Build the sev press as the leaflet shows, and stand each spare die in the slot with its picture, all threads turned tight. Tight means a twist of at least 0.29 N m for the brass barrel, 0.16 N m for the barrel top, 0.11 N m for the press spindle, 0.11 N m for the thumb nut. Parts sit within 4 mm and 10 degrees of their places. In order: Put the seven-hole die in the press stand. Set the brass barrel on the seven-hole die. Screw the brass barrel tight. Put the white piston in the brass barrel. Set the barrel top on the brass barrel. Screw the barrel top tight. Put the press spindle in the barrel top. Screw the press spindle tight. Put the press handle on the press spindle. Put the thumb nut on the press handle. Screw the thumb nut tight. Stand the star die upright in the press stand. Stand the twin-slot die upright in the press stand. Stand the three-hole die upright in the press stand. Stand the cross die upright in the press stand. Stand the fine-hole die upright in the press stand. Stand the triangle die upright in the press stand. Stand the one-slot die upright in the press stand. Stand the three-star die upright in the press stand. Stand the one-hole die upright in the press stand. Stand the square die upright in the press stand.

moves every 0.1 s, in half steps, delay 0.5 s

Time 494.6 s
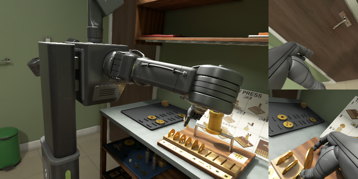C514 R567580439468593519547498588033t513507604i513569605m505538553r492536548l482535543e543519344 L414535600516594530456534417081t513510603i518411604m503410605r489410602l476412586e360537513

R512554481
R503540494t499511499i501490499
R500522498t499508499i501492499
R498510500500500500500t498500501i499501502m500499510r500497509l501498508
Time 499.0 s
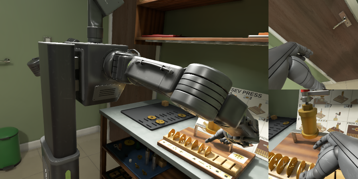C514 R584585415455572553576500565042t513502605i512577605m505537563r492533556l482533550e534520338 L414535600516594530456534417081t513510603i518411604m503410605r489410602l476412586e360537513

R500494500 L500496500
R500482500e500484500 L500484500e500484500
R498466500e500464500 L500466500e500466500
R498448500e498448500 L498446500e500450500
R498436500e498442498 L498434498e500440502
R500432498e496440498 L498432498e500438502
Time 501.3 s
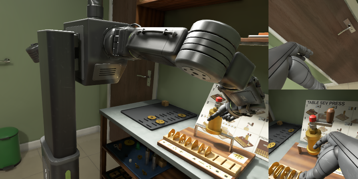C514 R582563418454575548571499570042t513502605i512577605m505537563r492533556l482533550e535500338 L414515600516594530456534417081t513510603i518411604m503410605r489410602l476412586e361517513

R440552626490426439500e585516608
R440558622498426438500
R441560620504426437500 L498498498
R441562618512428439500
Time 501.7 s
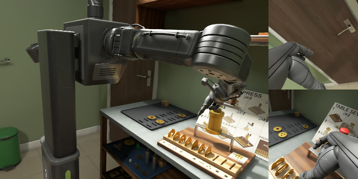C514 R575564436462590521543497590042t513502605i512577605m505537563r492533556l482533550e545501346 L414515600516594530456534417081t513510603i518411604m503410605r489410602l476412586e361517513

R441562616516428440500
R441564614522428442500
R443566612529426445500
R444568610535426448500
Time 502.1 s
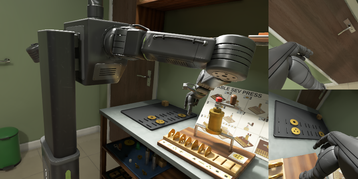C514 R566572457491599504501497600042t513502605i512577605m505537563r492533556l482533550e560504364 L415515600516594530456534417081t513510603i518411604m503410605r489410602l476412586e360517513

R448568606540428452500
R455566595538434458500
R462558582535442466500
R472544561528456475500
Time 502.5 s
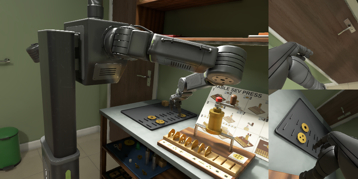C514 R558582477522597514458497591042t513502605i512577605m505537563r492533556l482533550e567511383 L414516600516594530456534417081t513510603i518411604m503410605r489410602l476412586e360517513

R482532540521468484500
R492518519511482491500
R497506506506492495500
hold
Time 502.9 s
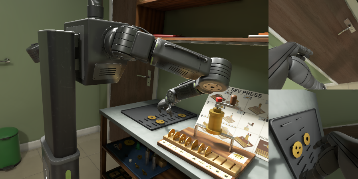C514 R549593497535582544424497565042t513502605i512577605m505537563r492533556l482533550e568520401 L414516601516594530456534417081t513510603i518411604m503410605r489410602l476412586e360517513

hold
hold
hold
hold
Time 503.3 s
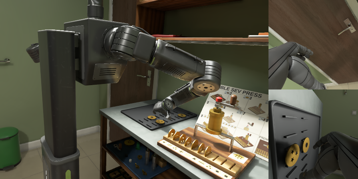C514 R545599506532572562412499547042t513502605i512577605m505537563r492533556l482533550e567523411 L414516601516594530456534417081t513510603i518411604m503410605r489410602l476412586e360517513

R502500496
hold
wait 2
R500498496
hold
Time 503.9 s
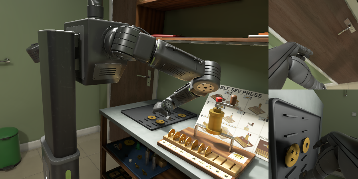C514 R545599507532571563411499546042t513502605i512577605m505537563r492533556l482533550e567523411 L414516601516594530456534417081t513510603i518411604m503410605r489410602l476412586e360517513

hold
R500506496
R500514496
R498528498
R498538498
R498544498
R500544496
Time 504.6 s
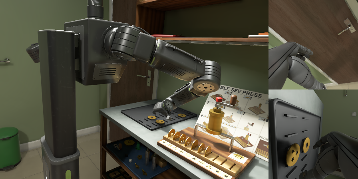C514 R545599506532571563411499546042t513502605i512577605m505537563r492533556l482533550e567523411 L414516601516594530456534417081t513510603i518411604m503410605r489410602l476412586e360517513

R500532496
R500522496
hold
hold
